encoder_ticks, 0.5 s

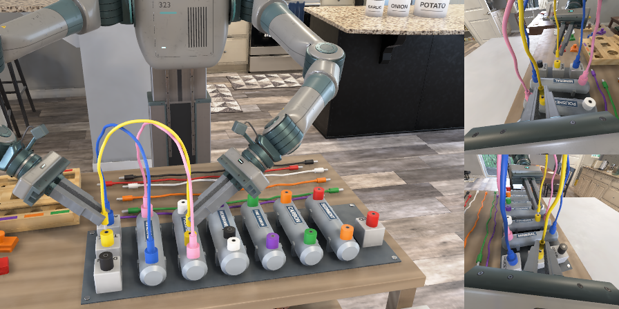R joints 79 48 -99 67 -31 47 -83, 768 -263 126, 29 77 -57, 94 -35 0, 13. L joints 77 16 -92 57 -51 39 -61, 805 -70 126, 20 -79 -58, -97 -25 0, 13. Torso joints 794. Base. Camera 1650 -176 692, -88 19 -44, 21 98 2
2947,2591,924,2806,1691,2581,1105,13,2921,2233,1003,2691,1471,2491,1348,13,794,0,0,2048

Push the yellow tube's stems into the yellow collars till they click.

2927,2582,932,2792,1694,2578,1090,0,2904,2228,1010,2674,1472,2493,1328,0,794,0,0,2048
